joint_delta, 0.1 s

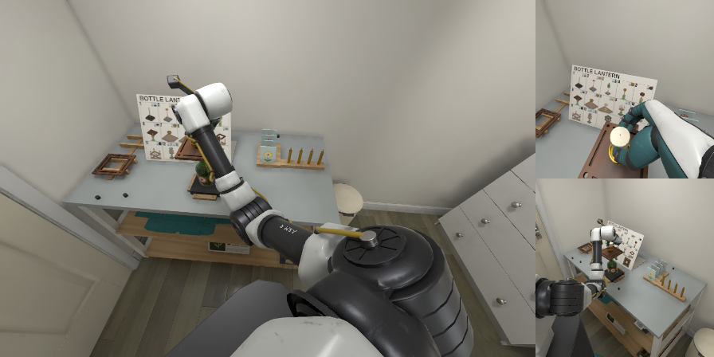R joints 46 3 94 -4 -90 54, 656 -248 1009, 36 40 -84, 71 -71 -3, 31, tips 15 21 124, 23 68 126, 6 67 125, -10 43 56, -22 42 51. Torso joints 304. Base. Head -41 46. Camera 85 -56 1400, 47 -46 -75, -66 -75 4

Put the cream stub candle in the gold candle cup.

R485515526514488502485t501510498i499493498m500498500r500500500l500500500 B500500500
